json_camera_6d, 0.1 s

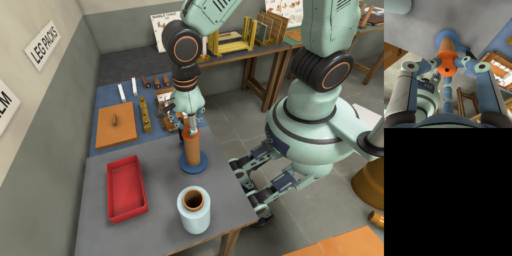R -7 -1 561, 6 70 71, -26 -67 69, 27, tips 0 -23 145, 18 10 144, -19 11 145. Base. Camera 578, -7 -70 -71
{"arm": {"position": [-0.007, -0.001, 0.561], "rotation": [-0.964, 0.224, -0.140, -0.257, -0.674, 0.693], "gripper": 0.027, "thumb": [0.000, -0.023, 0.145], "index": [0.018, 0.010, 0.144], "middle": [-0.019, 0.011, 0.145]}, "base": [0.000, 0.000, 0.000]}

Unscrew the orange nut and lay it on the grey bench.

{"arm": {"position": [-0.005, -0.003, 0.562], "rotation": [-0.760, 0.491, -0.426, -0.647, -0.510, 0.566], "gripper": 0.013, "thumb": [0.000, -0.002, 0.135], "index": [-0.003, -0.004, 0.131], "middle": [0.005, -0.003, 0.131]}, "base": [0.000, 0.000, 0.000]}
